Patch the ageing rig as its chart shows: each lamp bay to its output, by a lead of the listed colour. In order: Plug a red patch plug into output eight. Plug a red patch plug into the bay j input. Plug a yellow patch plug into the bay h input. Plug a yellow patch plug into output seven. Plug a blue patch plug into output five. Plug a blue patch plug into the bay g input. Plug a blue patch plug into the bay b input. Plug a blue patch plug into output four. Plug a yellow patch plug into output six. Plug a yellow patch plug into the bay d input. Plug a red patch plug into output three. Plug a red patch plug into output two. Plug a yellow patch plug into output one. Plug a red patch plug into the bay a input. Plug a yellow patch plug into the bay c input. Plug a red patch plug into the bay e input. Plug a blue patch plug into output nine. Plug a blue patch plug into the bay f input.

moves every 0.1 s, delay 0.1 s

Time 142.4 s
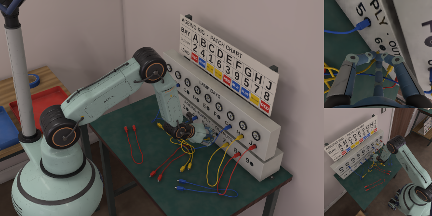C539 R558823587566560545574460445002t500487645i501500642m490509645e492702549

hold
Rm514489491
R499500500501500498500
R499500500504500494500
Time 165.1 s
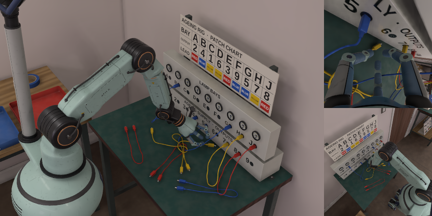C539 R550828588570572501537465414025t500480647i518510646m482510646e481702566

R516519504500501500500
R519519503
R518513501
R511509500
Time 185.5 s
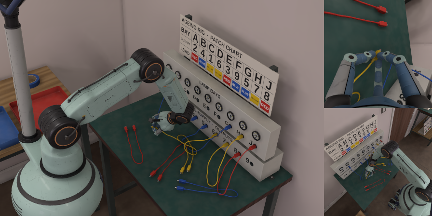C539 R495830612449572547533466588007t500485645i505502644m489508646e490709559

R500490499501503501500t500510496i494496497m510489493
R500481499502506502500t500510495i493495496m511489492
R500480498503512505500t500511494m512488492
R502484497504519507500
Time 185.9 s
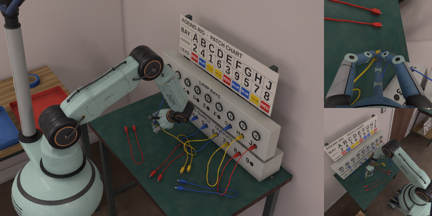C539 R496824612451570553540464584005t500486645i504501644m489507645e489705558

R504485497505524508500i495497497m512488491
R505484496506526508500
R507482495505529507500t499512494i494496497m513487490
R509482496504529506500t499511494i496497498m512487491
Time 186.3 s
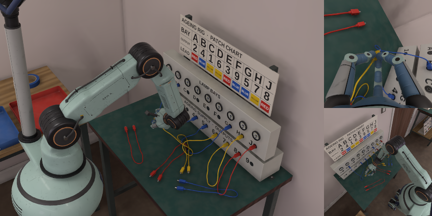C539 R498817611467560573571465561004t500486645i503501644m489507646e489699552

R512481496504530504500t499511494
R514481496503531503500t499512494i495497497m513486490
R517481496502531501500t499513493i496497497
R519482497502531499500t499514492i494496496m515484488
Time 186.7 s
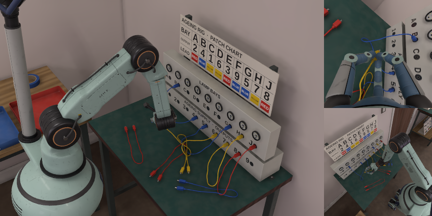C539 R504808610500556583592468521004t500486645i503501644m489507646e485690549

R522483498501531497500t499516491i492495494m516483486
R524484500500531495500t499517490i491494494m517483485
R526486503499530494500t499517491i492495495
R526488506499529494500t499516491m518482485
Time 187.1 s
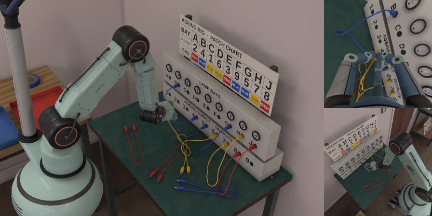C539 R516801609540554574590463478003t500486645i503501644m489506645e477682552

R525491508500527495500
R524494511501524495500t499516491i493495496
R522497515501518496500
R522498517501512498500t499516491i494496497
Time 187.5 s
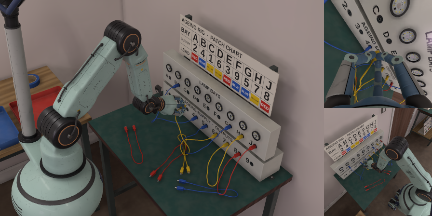C539 R528798612568550554573457447003t500486645i503501644m489506645e469681561

R521499516501506499500t499516491
R519499514t499517490i495496496
R511500509t499517490m518481484
Rt499511494i499499499m512485490
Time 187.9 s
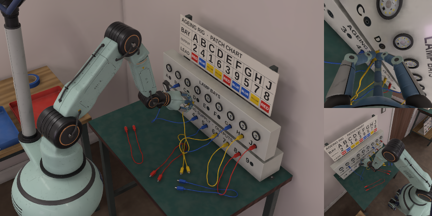C539 R536797617573549549568457441003t500486645i503501644m489506645e469685565

Rt499511494
Rt499513493
Rt499513493
hold
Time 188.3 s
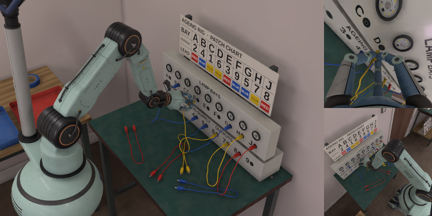C539 R537797618573549549568457441004t500486645i503501644m489506646e469685565

hold
R503499502
R506498503
R505499503
R504500502
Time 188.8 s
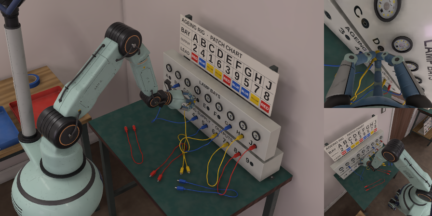C539 R538797619573549549568457441004t500486645i503501644m489506646e470685565

R504500503
R504500503
R504500503t499514493m514485489
R505500504t499515492i497498498m516483487
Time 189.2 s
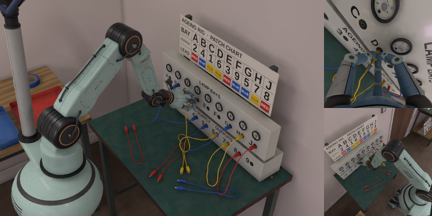C539 R539797619573549549568457441004t500486645i503501644m489506646e470686565

R506500504t499517490i495497497m517482485
R506501504t499518490i495496497m518482484
R506501504t499516491m517482485
R506501505t499516491i496497498
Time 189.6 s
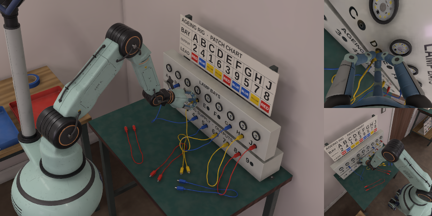C539 R540797620572549549568457441003t500486644i503501644m489506645e470686565

R507501505t499516491
R507502505t499516491i497498499
Rt498516491
Rt498516491
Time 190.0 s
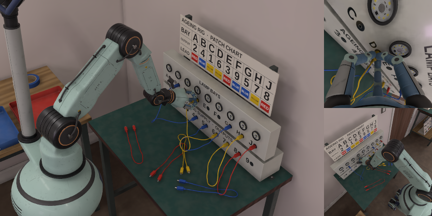C539 R541797621572549549568457441004t500486645i503500644m489506645e471687565

R501501501t498516491
R498500498t498516491
R499500499t498517491
R501500501t499514493i498498498m514484488
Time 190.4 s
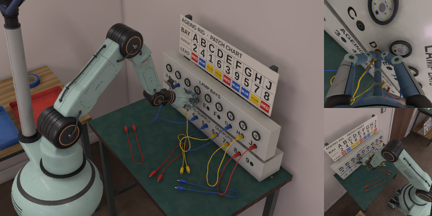C539 R541797621573549549568457441004t500486645i503501645m489506645e471686565

Rt499512494i499499499m512486490
Rt499513493m513486490
Rt499513493
Rt499514493m514485489
Rt499511494m512490492
Rt500504499i499500500m504496498
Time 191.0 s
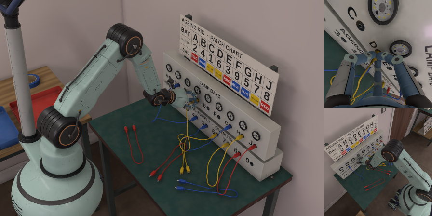C539 R541797621573549549568457441004t500486645i503501644m489506645e471686565

Rt500499500i501501500m499500500
Rt500497500i503501500m497501500
Rt500497500i503502500
Ri503501500
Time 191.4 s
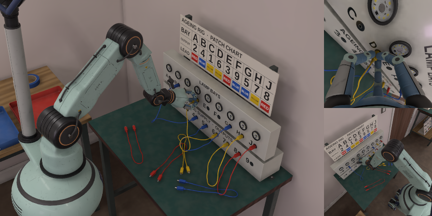C539 R541797621573549549568457441008t500484645i504501644m487508646e471686565

hold
Rt500503500
hold
R499500499
R498500498t500501499
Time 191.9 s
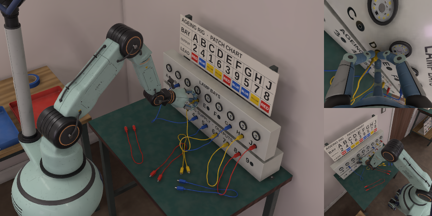C539 R541797621573549549568457441010t500484645i507502644m486508646e471687565

R498500499t500501499
hold
Rt500502499
hold
R498499498t500500499i501501500m498501499
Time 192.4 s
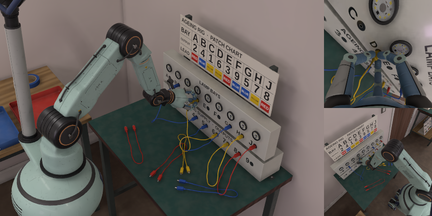C539 R541797620573549549568457441010t500485645i507502644m486508646e470686565

R489494492
R480489486498500499500m499500500
R481489486493496499500t500498501i507504501m499500501
R486494490486490498500t500497502i509506502m499501501
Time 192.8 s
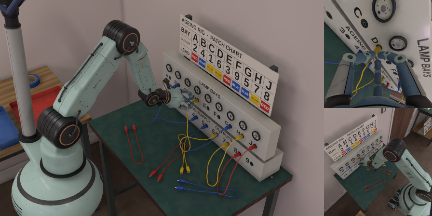C539 R535794616573549548568455443012t500485644i508503644m484509645e468683564

R489497489480486498500t500496502i508506502m499501501
R490499487477484498500
R489500485476482497500t500498501
R489501483475480497500i501501500m499501500
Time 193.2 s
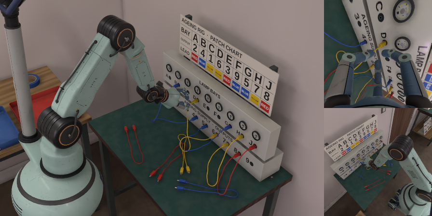C539 R530793611564561546576440475023t500481646i517509646m483510646e464675558

R489503483475479498500
R489505482476478499500
R489506481477477500500
R490506480477477500500
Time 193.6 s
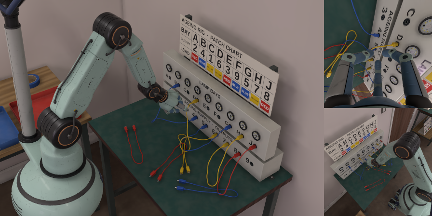C539 R524795603552576540574437524024t500480647i517510646m482510646e462670553

R491507480478477501500
R490508480478475502500
R491509480480474502500
R491510480481474503500
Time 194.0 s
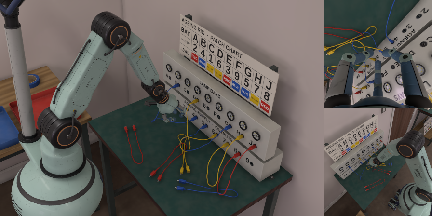C539 R519799594538588529557453567024t500480647i517510646m482510646e461668549

R491510480482474504500
R492510481483474505500
R492511481484473507500
R492511480484473507500
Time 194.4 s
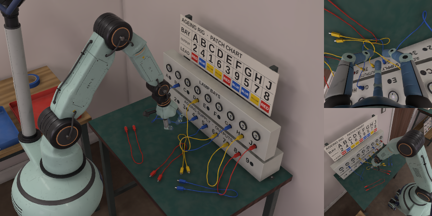C539 R515804585522596517527477594024t500480647i517510646m482510646e463668548

R492511481485472508500
R492512482486473509500
R493512482487473510500
R493512482488472511500
